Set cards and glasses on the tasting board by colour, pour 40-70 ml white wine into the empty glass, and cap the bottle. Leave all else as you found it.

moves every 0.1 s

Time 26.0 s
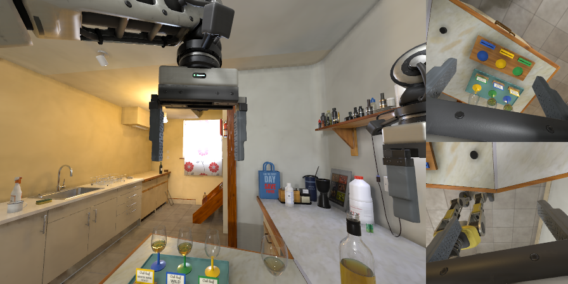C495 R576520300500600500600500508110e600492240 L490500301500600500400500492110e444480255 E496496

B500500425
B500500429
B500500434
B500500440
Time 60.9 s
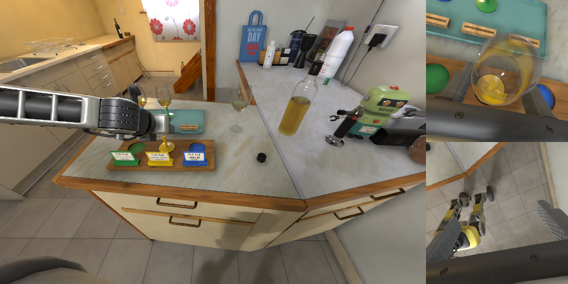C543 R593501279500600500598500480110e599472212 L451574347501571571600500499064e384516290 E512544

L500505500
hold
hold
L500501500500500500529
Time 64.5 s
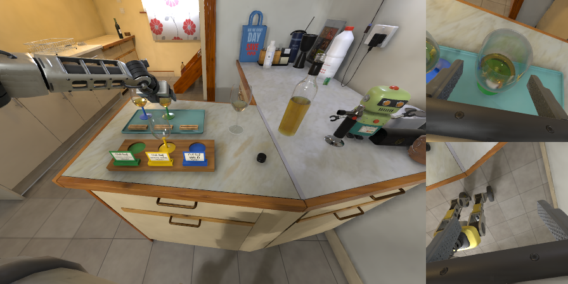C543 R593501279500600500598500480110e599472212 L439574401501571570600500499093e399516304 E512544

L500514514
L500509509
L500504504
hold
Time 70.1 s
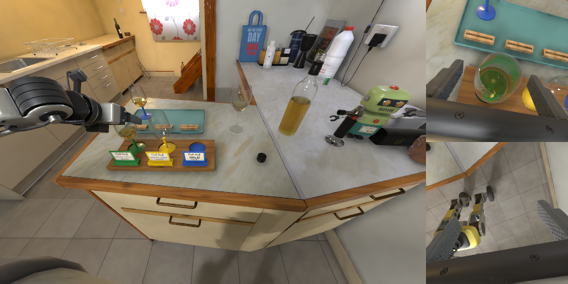C543 R593501279500600500598500480110e599472212 L423562346501571571600500499093e368529259 E512544

L499455501
L494468516
L489487535
L487502546
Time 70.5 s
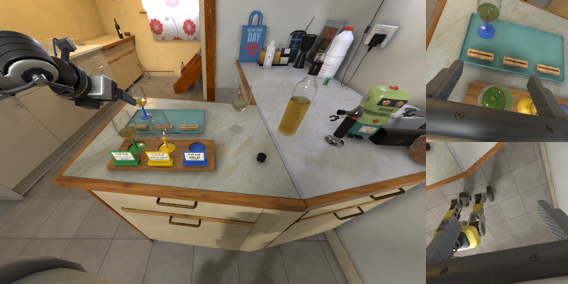C543 R593500279500600500598500480110e599472212 L420551356501571570600500499093e369526264 E512544

L486510548
L486512547e511486524
L486512546
L487510543
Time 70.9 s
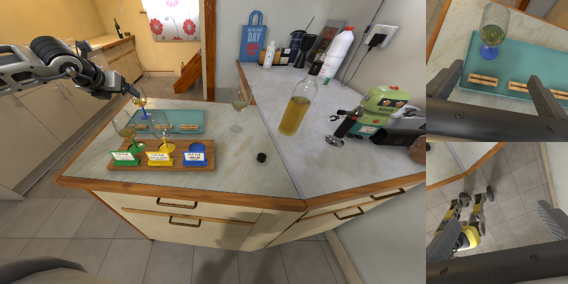C543 R593501279500600500598500480110e599472212 L414556376501571570600500499093e374520275 E512544

L489511538
L491508529
L494505519
L496503510
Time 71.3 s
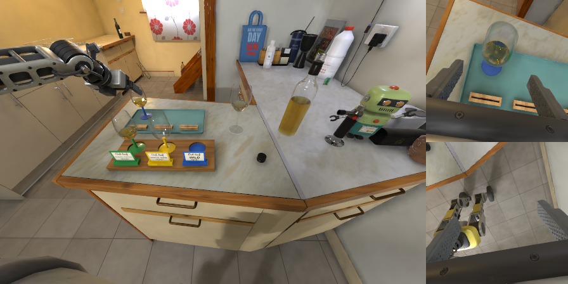C543 R593501279500600500598500480110e599472212 L411559387501571570600500499093e378518283 E512544

hold
hold
hold
hold
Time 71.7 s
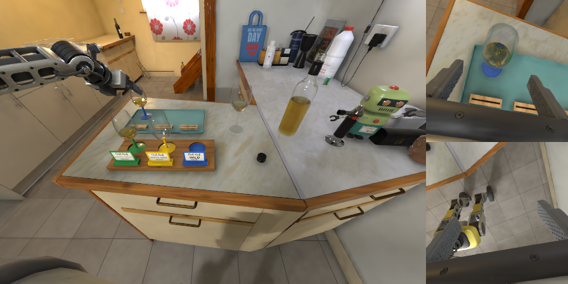C543 R593501279500600500598500480110e599472212 L410559387501571571600500499093e379518283 E512544

L500505504
L500509509
L501515515
L501518519
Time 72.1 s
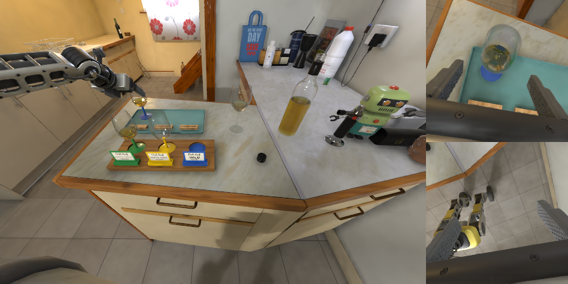C543 R593501279500600500598500480110e599472212 L410564392501571570600500499093e381518286 E512544

L500522522
L500524524
L500522522
L500518518e515502516
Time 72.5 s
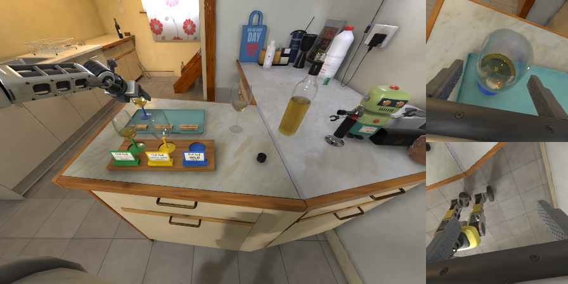C543 R593501279500600500598500480110e599472212 L411573401501571570600500499093e387520294 E512544

L500513513
L500508509
L500505505
hold
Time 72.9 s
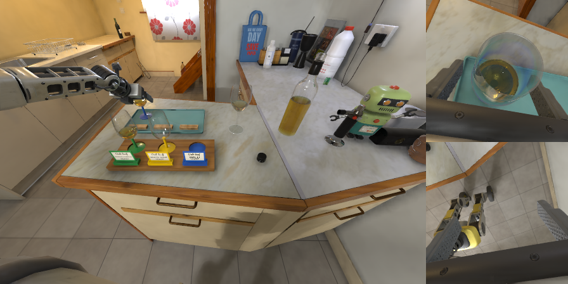C543 R593500279500600500598500480110e599472212 L411577405501571570600500499093e391521298 E512544

hold
L500500499500499500468
hold
hold
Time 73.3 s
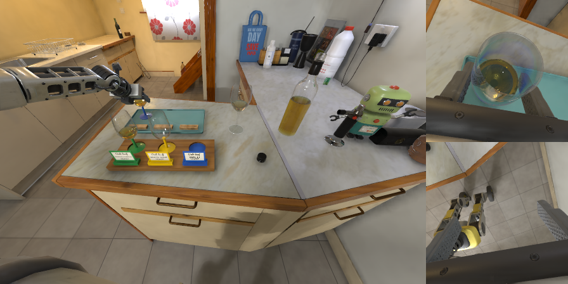C543 R593500279500600500598500480110e599472212 L411577405500571571600500500064e391521298 E512544

L500500500500500500496
hold
L500500500500500500495
hold
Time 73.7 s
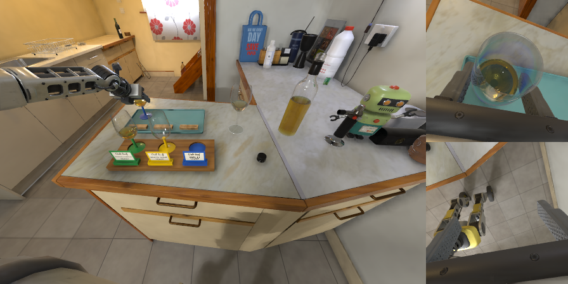C543 R593500279500600500598500480110e599472212 L411577405500571571600500500064e391521298 E512544

hold
L500492500
L500484499
L500477492
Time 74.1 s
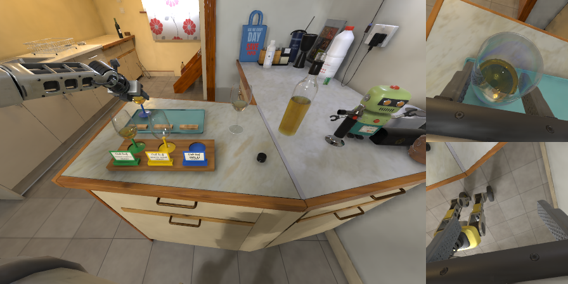C543 R593500279500600500598500480110e599472212 L411574404500571570600500500064e391520298 E512544

L500476481
L500479468
L502484459
L512488458500501500500
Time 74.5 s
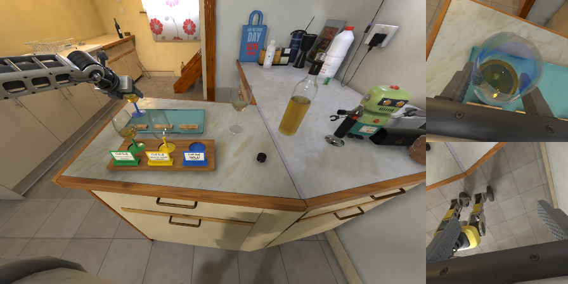C543 R593500279500600500598500480110e599472212 L411565392500571571600500500064e382518287 E512544

L524490463
L537494477
L546497491e512489515
L551500498
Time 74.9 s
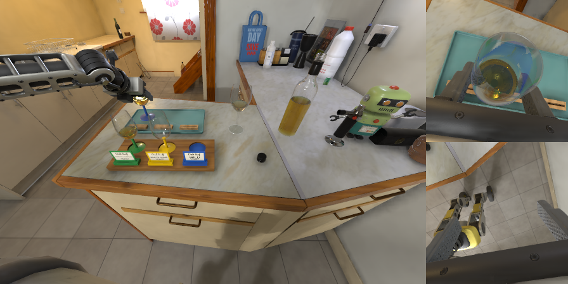C543 R593500279500600500598500480110e599472212 L428562381501571571600500499064e381517286 E512544

L551500499
L550501498
L549500499
L550500500e530491525
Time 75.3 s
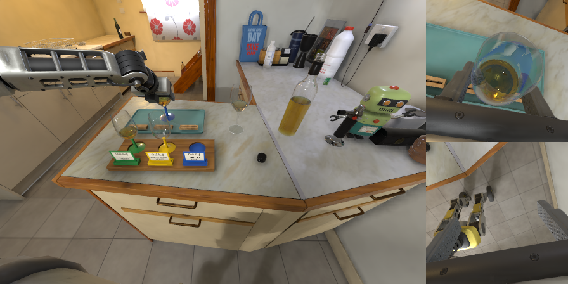C543 R593500279500600500598500480110e599472212 L449563381501571571600500499064e391513297 E512544

L550500500e533490524
L550500499e536492523
L549500497
L546501489
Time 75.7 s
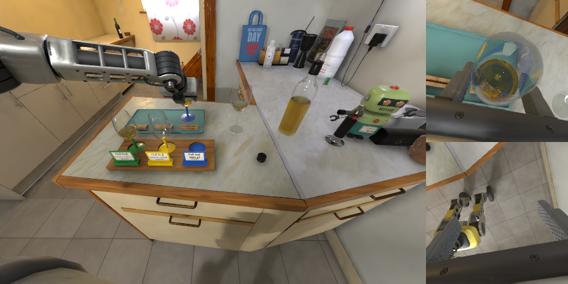C543 R593500279500600500598500480110e599472212 L471563380500571571600500499064e406510307 E512544

L540503479
L526505467
L511507457e501496499
L502508453e496497497
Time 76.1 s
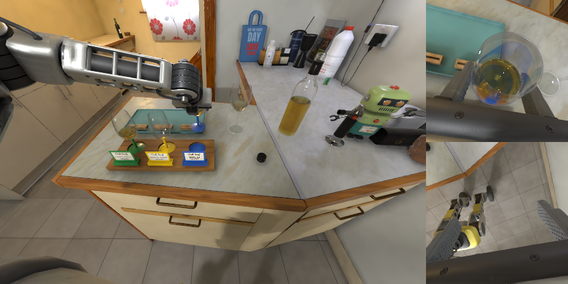C543 R593500279500600500598500480110e599472212 L480565365501571571600500499064e412509310 E512544

L500508454e495498497
L500509460e497500499
L499510468e500501500
L498510478
